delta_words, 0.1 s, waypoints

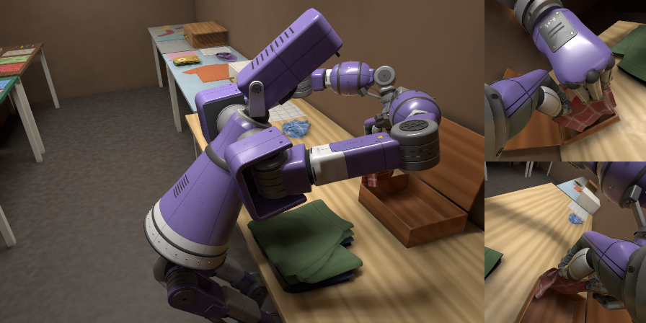R 393 592 1107, 0 100 0, -30 0 95, 0, tips 14 37 125, 22 50 125, 2 48 125, -13 47 121. L 471 593 1131, 0 100 0, -30 0 95, 0, tips 15 -39 125, 22 -52 126, 4 -52 125, -13 -47 122. Base. Camera 820, -3 49 87, 100 5 0

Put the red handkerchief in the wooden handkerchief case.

R up 1 tipaway 0t505534483i496480490m502492495r500501501 L left 1 tipaway 0t504465482i497521490m501510494r500499500 B502491500
